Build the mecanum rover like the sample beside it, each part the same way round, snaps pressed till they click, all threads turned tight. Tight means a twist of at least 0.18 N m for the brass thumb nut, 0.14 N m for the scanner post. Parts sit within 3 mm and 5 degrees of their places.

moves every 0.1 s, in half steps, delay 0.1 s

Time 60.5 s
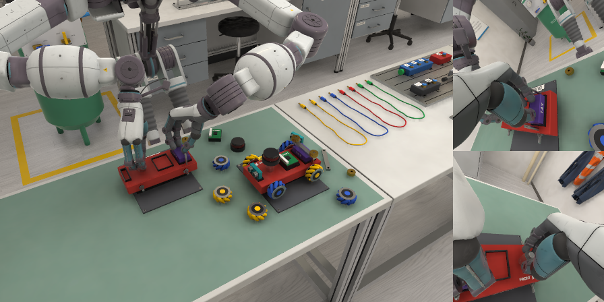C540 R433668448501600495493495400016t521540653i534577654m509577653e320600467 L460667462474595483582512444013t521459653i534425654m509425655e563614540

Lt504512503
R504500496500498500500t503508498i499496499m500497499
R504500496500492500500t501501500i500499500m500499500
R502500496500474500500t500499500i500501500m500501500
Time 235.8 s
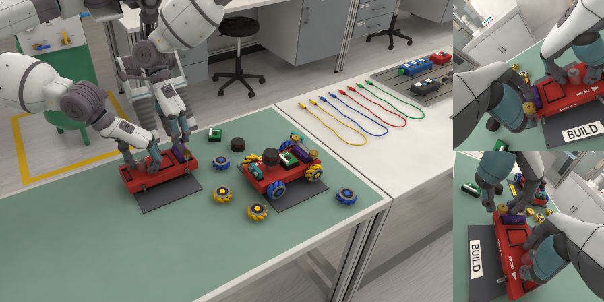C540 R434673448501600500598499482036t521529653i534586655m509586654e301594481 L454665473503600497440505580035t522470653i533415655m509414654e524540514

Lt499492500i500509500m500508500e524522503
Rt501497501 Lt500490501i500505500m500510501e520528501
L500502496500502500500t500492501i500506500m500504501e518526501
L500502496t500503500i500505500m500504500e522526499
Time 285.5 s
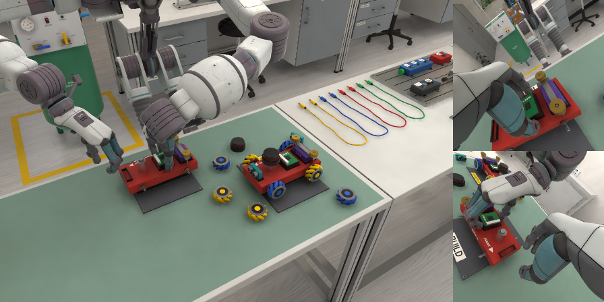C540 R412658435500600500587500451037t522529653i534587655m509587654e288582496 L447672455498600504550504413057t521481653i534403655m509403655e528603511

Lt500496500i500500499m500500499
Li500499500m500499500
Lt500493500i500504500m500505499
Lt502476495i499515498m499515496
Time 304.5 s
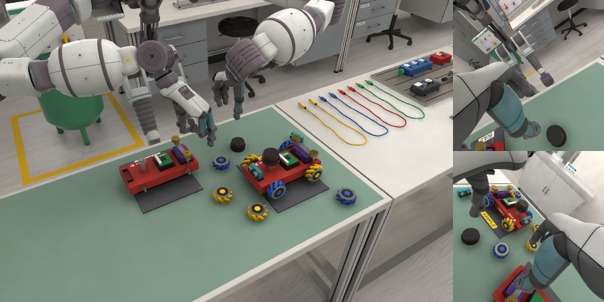C540 R480656465501600501580500439056t521506653i522610655m508554593e345608456 L503656503499600500550501413070t521488653i534397655m509397655e583592562

R614502550498506500500e643534466 L593504583
R616500550498506500500e645530477 L595502583
R616500550498506500500e644526487 L595500583500500498500
R614500550498506500500e644522497 L593500583
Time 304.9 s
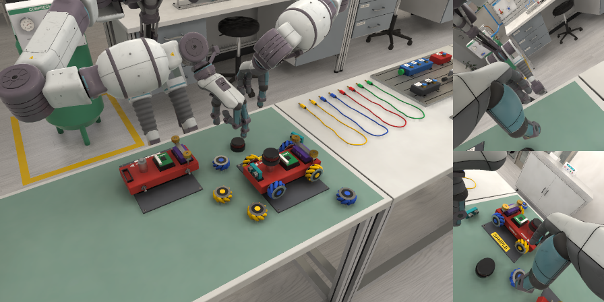C540 R505656475501600500576499436056t521506653i522610655m508554593e376615450 L523657521499600500550501413070t521488653i534397655m509397655e593590586

R614500552500506500500e642518504 L593502583
R614500550500506498500e638514512 L593502581
R614500550498506498500e635510520 L593502583
R614502550498506498500e633508528 L593500583500500498500
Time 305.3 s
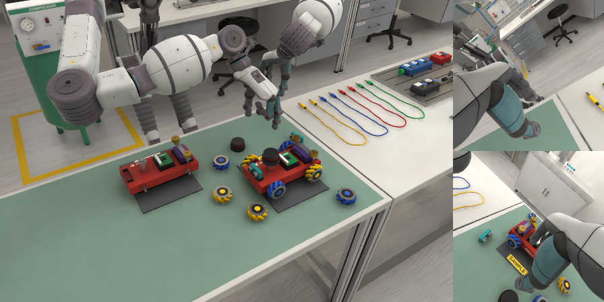C540 R530656486501600500573500432056t521506653i522610655m508554593e407618453 L543657538499600500550500413070t521488653i534397655m509397655e598587612

R614506550498506498500e627506536 L593500581
R609524547498506498500e615514542 L593502581
R597542541498506498500e597522545 L592504579500500498500
R565568528e559534538 L580510571
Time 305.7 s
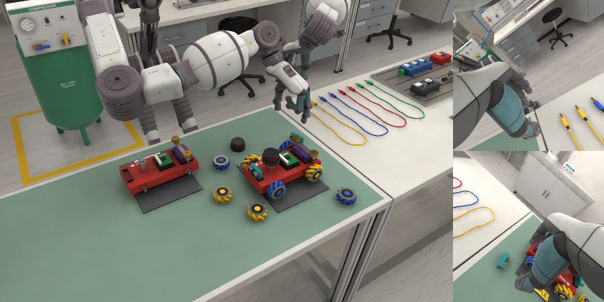C540 R553661496501600500570499429056t521506653i522610655m508554593e432621462 L564657556499600499550500413070t521488653i534397655m509397655e596585636

R534572513500502498500e523534527 L564512556
R508550502 L535508529
R500518496 L512502506
hold
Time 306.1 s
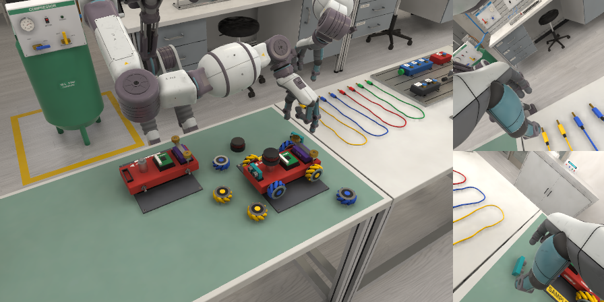C540 R558671498501600500569499428056t521506653i522610655m508554593e435625465 L573659564500600499550499413070t521488653i534397655m509397655e595584645

R498502498
R498504500t500502500i500499500
R498522500t500505500i500496500
R498542500498502500500
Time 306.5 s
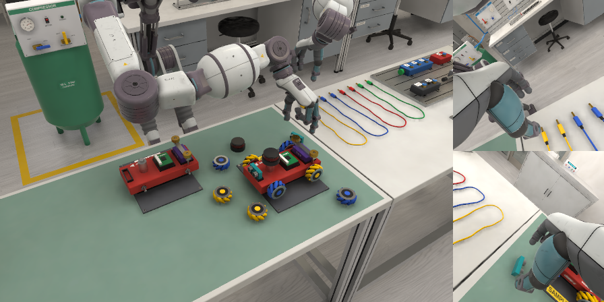C540 R558672498501600499569499428054t521508653i522609655m508554593e435626465 L573659564500600499550499413070t521488653i534397655m509397655e595584645

R498552500t500505500i500496500 L498500500
R500548500t500504500i500496500e494520506
R500540500t500504500i500496500e494514504
R498530500t500504500i500496500e494512504
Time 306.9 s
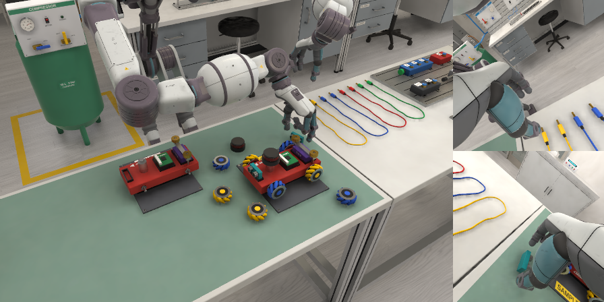C540 R558683498501600499569498427046t521513653i522604655m508554593e434631467 L572659564500600499550499413070t521488653i534397655m509397655e595584645

R498514500t500504500i500496500e496506502
R500504500t500504500i500496500
Rt500504500i500495500
Rt500504500i500495500
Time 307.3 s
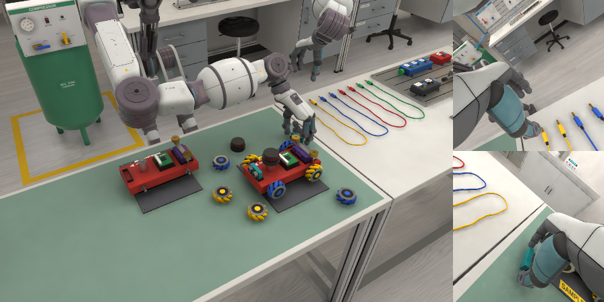C540 R558685498501600499569498427039t521517653i522599655m508554593e433632468 L572659564500600499550499413070t521488653i534397655m509397655e595584645

Rt500504500i500495500
Rt500504500i500495500
Rt500504500i500495500
Rt500504500i500494500
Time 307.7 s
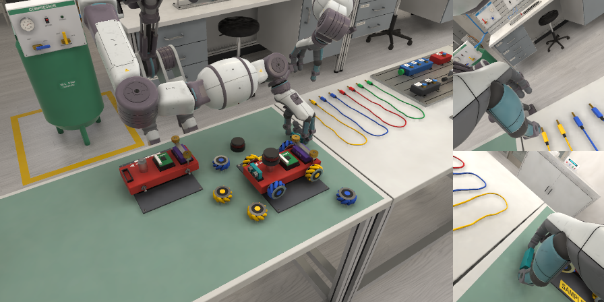C540 R558685498501600499569498427031t521522653i522593655m508554593e433632468 L572659564500600499550499413070t521488653i534397655m509397655e595584645

Rt500504500i500494500
Rt500504500i501494500
Rt501505499i501494499m500500499
Rt502518496i503482495m500500496
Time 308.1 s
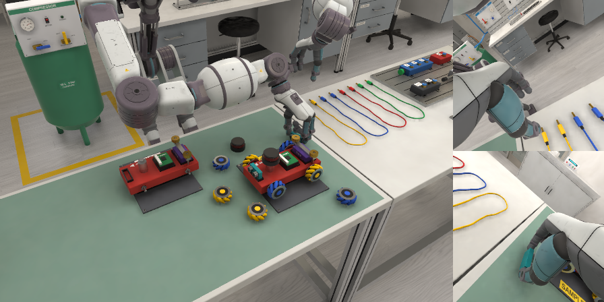C540 R558685498501600499569498427027t521524653i522589655m508554593e433632468 L572659564500600499550499413070t521488653i534397655m509397655e595584645

Rt503531492i505470491
Rt503535490i505467489m500500496
Rt503535490i505467489m500500496
Rm500500496
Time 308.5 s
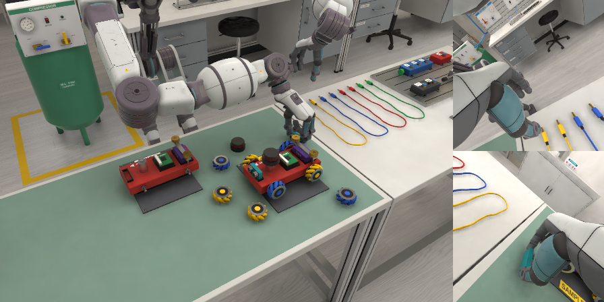C540 R558685498501600499569498427024t521526653i523587654m509555588e433632468 L572659564500600499550499413070t521488653i534397655m509397655e595584645

R500494500i505466489m500500496
R500466500m500500496
R500430500e506468486
R500402500m500500496e511452482
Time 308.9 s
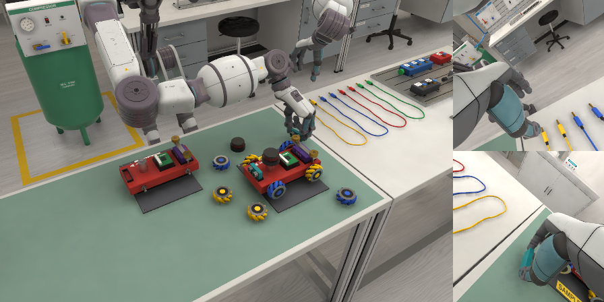C540 R558677498502600499569498427024t521526653i522587654m509555583e434629466 L572659563500600499550499413070t521488653i534397655m509397655e595584645

R496390498e511448480
R478392489502502500500m500501497e493452476
R453408478504504500500e467460469
R423438466504504500500e433476462
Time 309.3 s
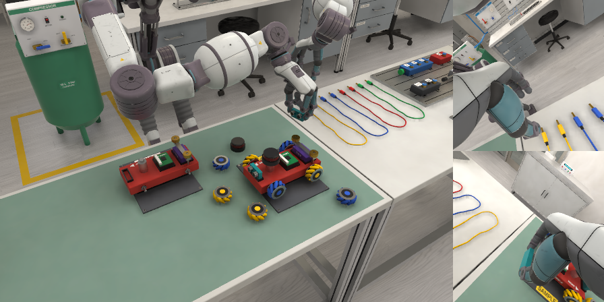C540 R553655496502600500568498426025t521526653i522587654m509555580e432619461 L573659564500600499550499413070t521488653i534397655m509397655e595584645

R399470457506504500500e405494461
R389490452506506498500e387504464
R389498452506506498500e381504472
R387504452506506500500e377504478
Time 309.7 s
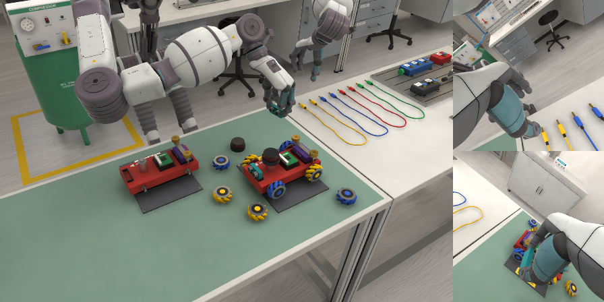C540 R531651486504600503565500424025t521526653i522587654m509556579e409618453 L572659563500600499550499413070t521488653i534397655m509397655e595584645

R387502452506506500500e372500484
R387502452506506500500e370498490
R387502452506506500500e368494498
R389502452506506500500e366490504 L500500500
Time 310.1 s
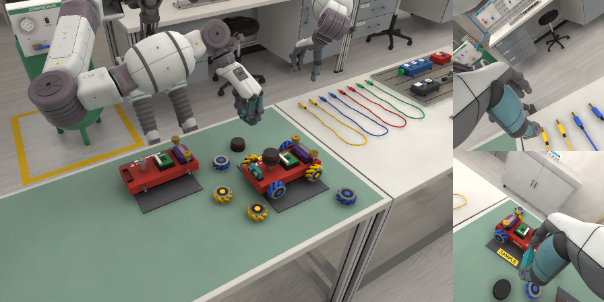C540 R506651476505600507562502421025t521526653i522587654m509556579e381618451 L572659564500600499550499413070t521488653i534397655m509397655e595584645

R389500454506504500500e366482512
R389502454506504500500e363480520
R389500452506506498500e363474528
R389500452506506498500e365470536
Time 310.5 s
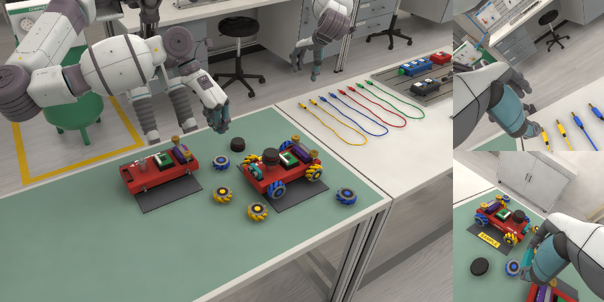C540 R483651466507599511559504419025t521526653i522587654m509556579e351614455 L572659564500600499550499413070t521488653i534397655m509397655e595584645

R389500454506506498500e367466544
R389500454506506498500e370456550
R389502454506506498500e376452558
R389500452504506498500e382448564
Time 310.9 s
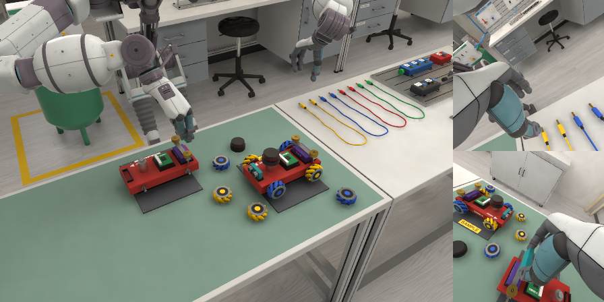C540 R459651457510599514555507417025t521526653i522587654m509556579e323605466 L572659564500600499550499413070t521488653i534397655m509397655e595584645

R389500452506506498500e392442569
R389502452506506498500
R391504453504506498500
R395522457504506498500
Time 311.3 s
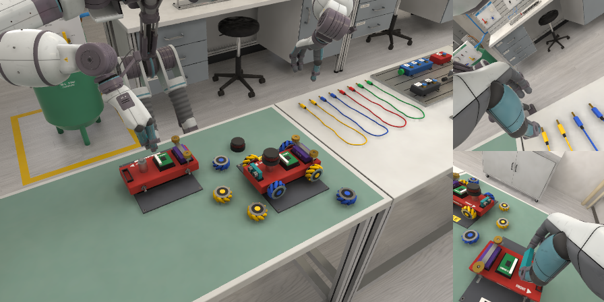C540 R435651447512598517552509415025t521526653i522587654m509556579e301593482 L572659564500600499550499413070t521488653i534397655m509397655e595584645

R407538461504504498500
R443560476504502498500
R480570491502502500500
R500550498
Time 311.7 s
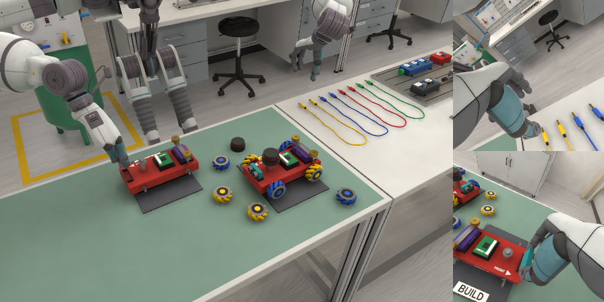C540 R422663441513597519550510414025t521526653i522587654m509556579e293588490 L572659564500600499550499413070t521488653i534397655m509397655e595584645

hold
hold
hold
hold
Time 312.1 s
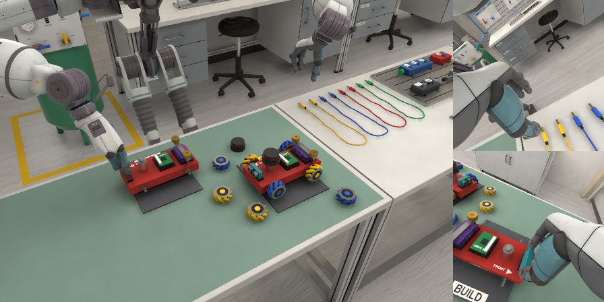C540 R422665441513597519550510414025t521526653i522587654m509556579e293589490 L572659564500600499550499413070t521488653i534397655m509397655e595584645

hold
R502516498500502502500
R504528498500504504500
R500522496
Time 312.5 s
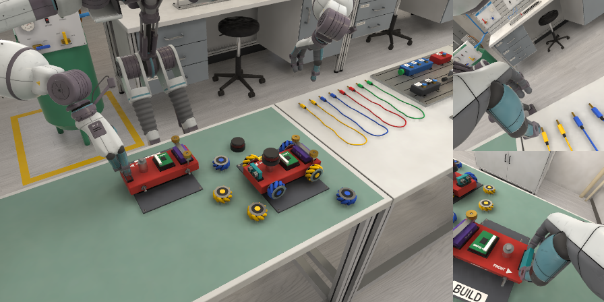C540 R423668441512597519548511413025t521526653i522587654m509556579e294591488 L572659564500600499550499413070t521488653i534397655m509397655e595584645

R498506492
R500502494498500504500
R506500496494498510500
R510500496490498516500
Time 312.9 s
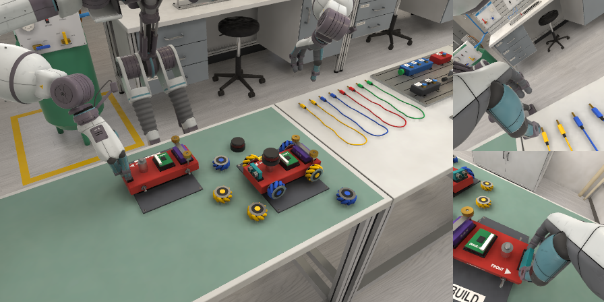C540 R423669440509598517548511413025t521526653i522587654m509556579e296592487 L572659564500600499550499413070t521488653i534397655m509397655e595584645

R512502498485498518500t505535490i506467489m500500499
R510504504482498515500
R506506506480498509500
R502506508482498501500
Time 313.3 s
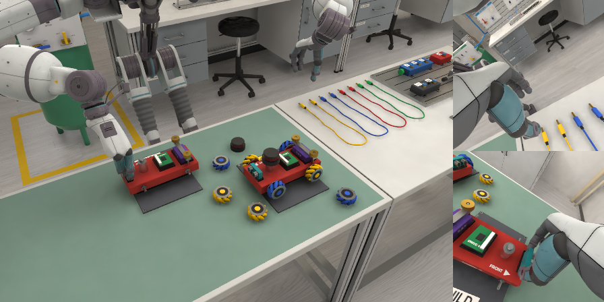C540 R424669440498600505548505413025t522526653i524587654m509556578e299596484 L572659564500600499550499413070t521488653i534397655m509397655e595584645

R500508506486500498500
R496514502492500496500
R494520500
R492524498
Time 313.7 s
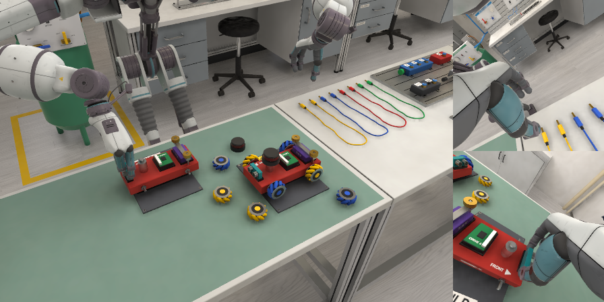C540 R424670441500600498549498413025t523526653i524587654m509556578e298596485 L572659564500600499550499413070t521488653i534397655m509397655e595584645

R492528496e500498500
R490532494t502535490i504466489
R490534494
R490536496
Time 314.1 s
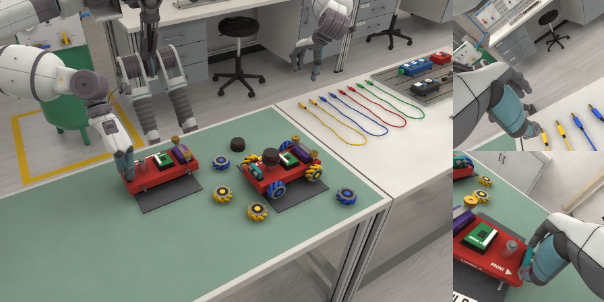C540 R424671440501600497549497413025t523525653i524587654m509556578e298595485 L573659564500600499550499413070t521488653i534397655m509397655e595584645

R490536494
R488536494
R490534496
R496532498
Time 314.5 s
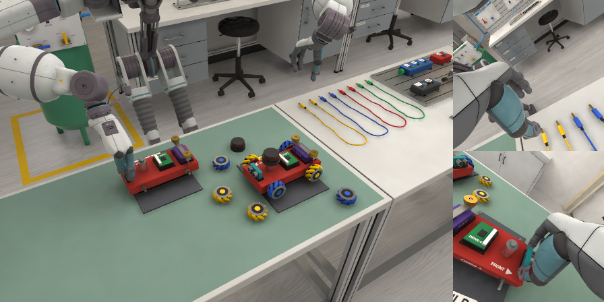C540 R424671440501600497549497413025t524525653i524587654m509556578e298595485 L573659564500600499550499413070t521488653i534397655m509397655e595584645

R500528502
R500528502
R498528500502500502500
hold
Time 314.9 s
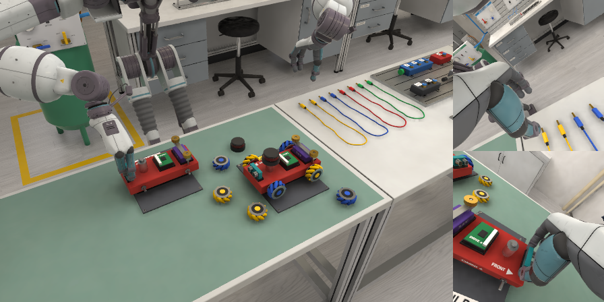C540 R424671441501600497548497412025t522525653i524587654m509556578e298596485 L572659564500600499550499413070t521488653i534397655m509397655e595584645

R498528500
R498524500
R500508502
R500492502
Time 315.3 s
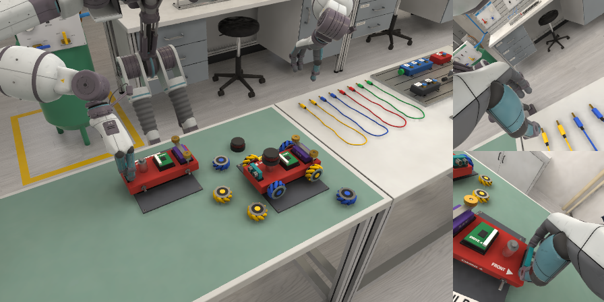C540 R424671441500600497548498412025t522526653i524587654m509556578e298596485 L572659564500600499550499413070t521488653i534397655m509397655e595584645

R502490502
hold
hold
hold
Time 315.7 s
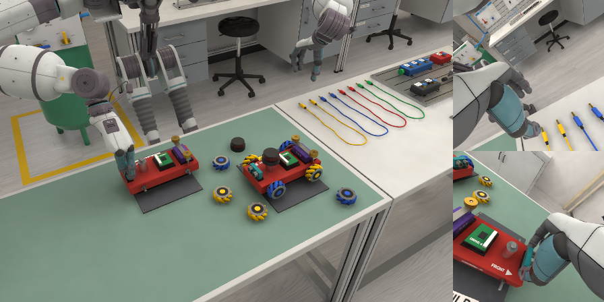C540 R424670441500600498548498412025t522526653i524587655m509556578e298596485 L572659564500600499550499413070t521488653i534397655m509397655e595584645

R498498500
R498496498
R498490498
R498486500504500498500
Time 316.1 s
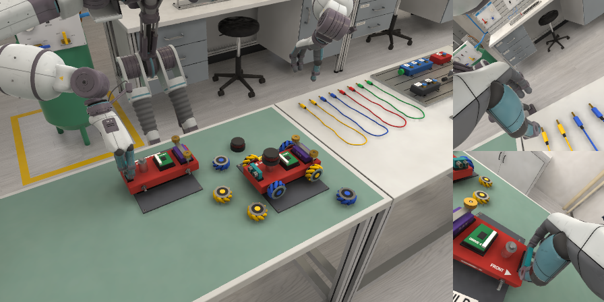C540 R424669441500600498549498413025t522526653i524587655m509556578e298595485 L572659563500600499550499413070t521488653i534397655m509397655e595584645

R492486500522502485500
R484488497543502469500
R480488493547502463500
R488490494529502475500
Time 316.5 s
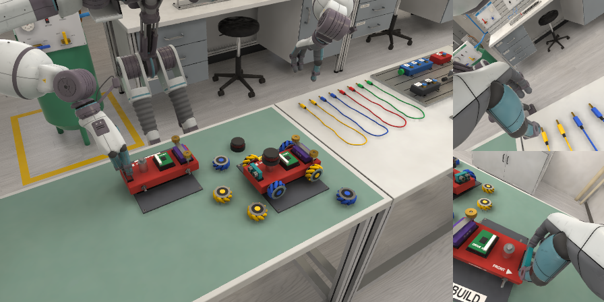C540 R422666442517596522549511413025t521526653i524587655m509556578e292588490 L572659564500600499550499413070t521488653i534397655m509397655e595584645

R496496496510502490500
hold
R502500500
hold
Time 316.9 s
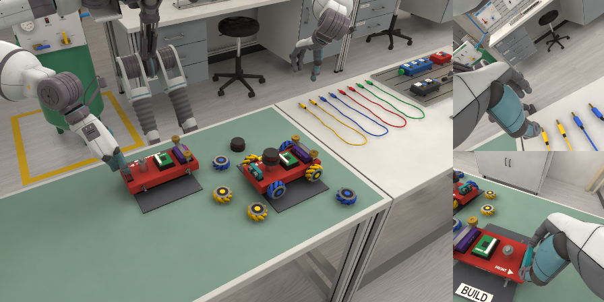C540 R422665441521594526548513414025t521526653i524587655m509556578e292587491 L573659564500600499550499413070t521488653i534397655m509397655e595584645

hold
R500504496494502492500
R502512494483506481500
R502516494475508475500
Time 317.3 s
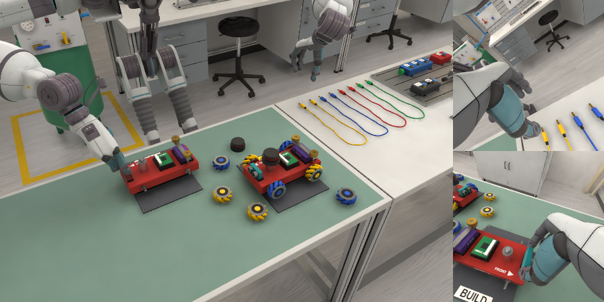C540 R422666440527594520547505412025t521526653i524587655m509556578e290586493 L572659563500600499550499413070t521488653i534397655m509397655e595584645

R502516496475506473500
R502516500485504482500
R500516502
R494510500
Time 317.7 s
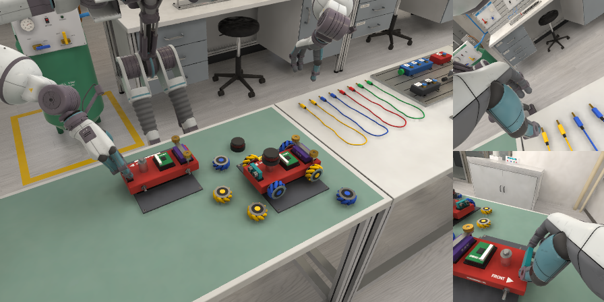C540 R423669439540591508544489411025t521526653i524587655m509556578e288585496 L572659564500600499550499413070t521488653i534397655m509397655e595584645

R490504500
R492500506498500506500
R496500510494500512500
R502500512491502516500
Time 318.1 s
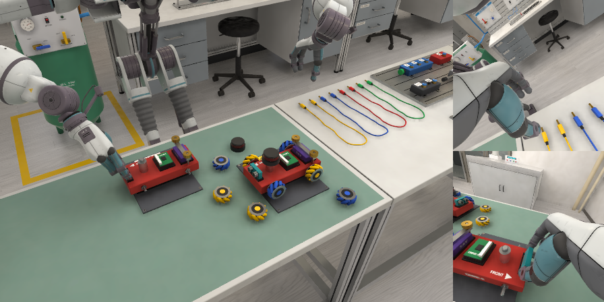C540 R422670440536593506544489411025t522526653i524587655m509556578e288584497 L572659564500600499550499413070t521488653i534397655m509397655e595584645

R506500510493502520500
R508502506497502524500t505534490
R508506502501502524500
R508508498507500518500
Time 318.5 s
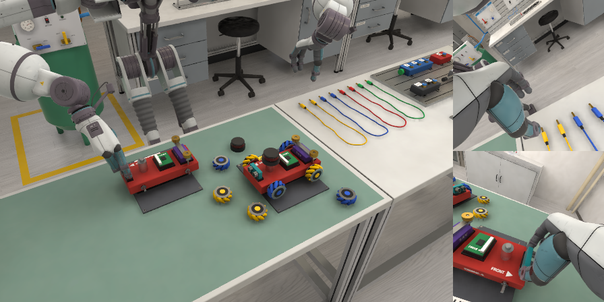C540 R422670441521598503544493411025t522526653i524588655m509556578e291588493 L573659563500600499550499413070t521488653i534397655m509397655e595584645

R506508496510500510500
R500512494508500504500
R494518494504500502500
R492524496
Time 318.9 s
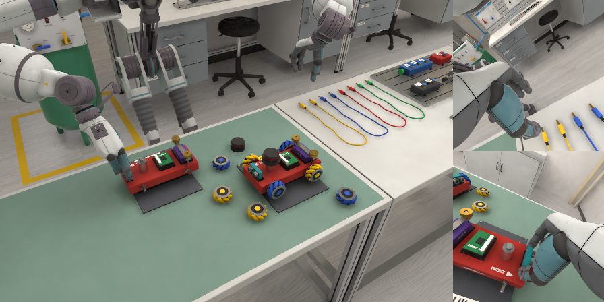C540 R423671440517598508545499411025t523526653i524587655m509556578e293591490 L572659564500600499550499413070t521488653i534397655m509397655e595584645

R492528496
R492532494t501534490
R492534494
R490536494
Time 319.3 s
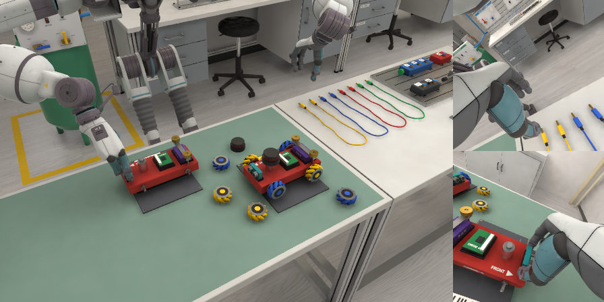C540 R423672440517598508545499411025t524526653i525587655m509556578e293591490 L573659564500600499550499413070t521488653i534397655m509397655e595584645

R490536494
hold
hold
R496530498
R502528500
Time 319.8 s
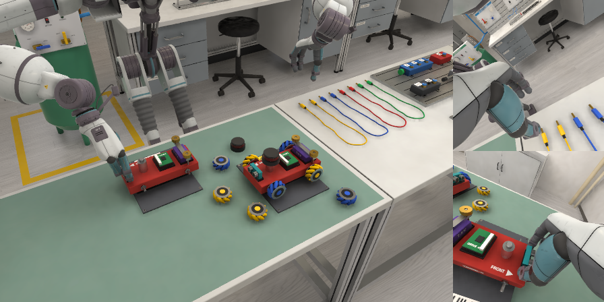C540 R423672440517598508545499411025t524526653i525587655m509556578e293591490 L573659564500600499550499413070t521488653i534397655m509397655e595584645

hold
R500528500
hold
R498528500
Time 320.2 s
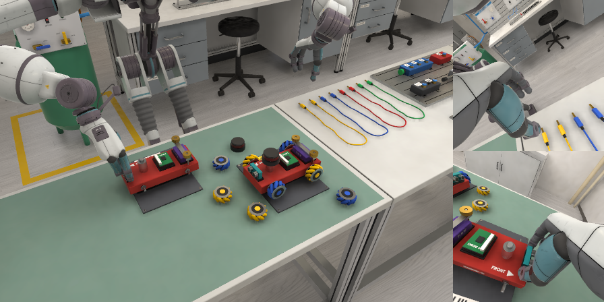C540 R423672441517598508545499410025t523526653i524587654m509556578e293592490 L572659564500600499550499413070t521488653i534397655m509397655e595584645

R498524500
R500508500
R502492502
R502490502
hold
